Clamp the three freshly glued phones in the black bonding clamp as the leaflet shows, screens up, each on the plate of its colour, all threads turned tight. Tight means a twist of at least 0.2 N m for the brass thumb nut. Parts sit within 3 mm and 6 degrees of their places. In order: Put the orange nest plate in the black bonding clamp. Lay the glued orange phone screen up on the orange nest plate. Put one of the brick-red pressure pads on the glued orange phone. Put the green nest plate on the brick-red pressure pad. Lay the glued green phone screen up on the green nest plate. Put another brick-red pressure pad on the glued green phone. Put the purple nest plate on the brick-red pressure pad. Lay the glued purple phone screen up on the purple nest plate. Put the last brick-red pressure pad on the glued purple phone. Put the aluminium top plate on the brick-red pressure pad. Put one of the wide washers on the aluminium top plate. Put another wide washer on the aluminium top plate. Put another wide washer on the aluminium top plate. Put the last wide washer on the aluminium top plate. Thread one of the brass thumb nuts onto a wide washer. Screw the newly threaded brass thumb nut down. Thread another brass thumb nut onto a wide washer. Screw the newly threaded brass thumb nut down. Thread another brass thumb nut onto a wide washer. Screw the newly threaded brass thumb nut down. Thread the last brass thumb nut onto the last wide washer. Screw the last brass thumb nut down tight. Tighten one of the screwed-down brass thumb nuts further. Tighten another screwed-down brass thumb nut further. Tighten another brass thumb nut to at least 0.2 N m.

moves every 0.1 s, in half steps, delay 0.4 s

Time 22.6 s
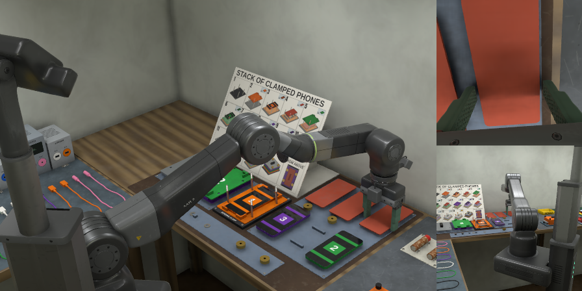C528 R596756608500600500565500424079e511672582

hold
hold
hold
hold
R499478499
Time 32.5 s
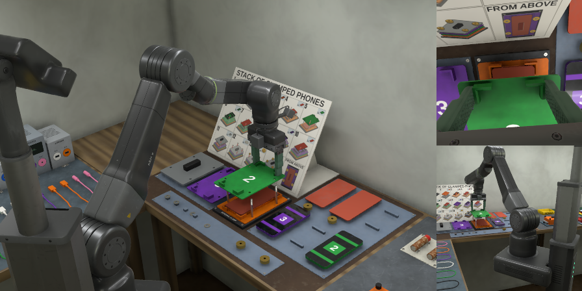C528 R523736651500600500565500424082e464631596

R497498500
R497502500
R497506500
R496508499
R497508497
R499508499
R499506499
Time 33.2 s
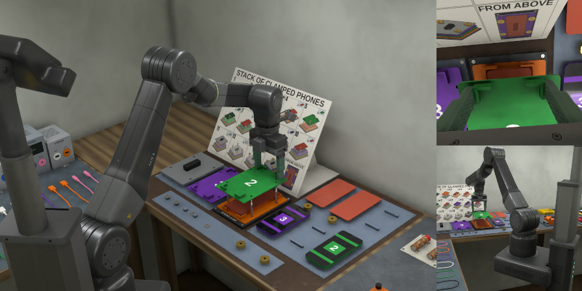C528 R523738651500600500565500424082e465632597

hold
hold
hold
R499512499
R499528499
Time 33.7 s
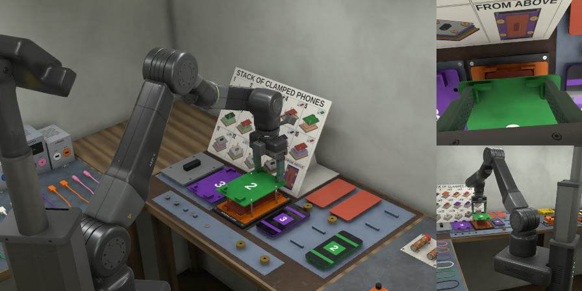C528 R523741651500600500565500424082e465633597

R499538499
R496538499
R496530499
R497520497500500500510
R499508499500500500509
hold
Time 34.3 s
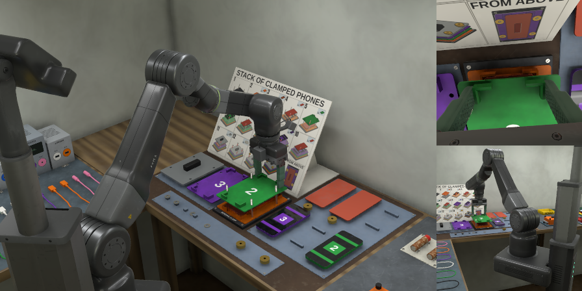C528 R523747651500600500565500424082e467636600

hold
R497498497
hold
hold
hold
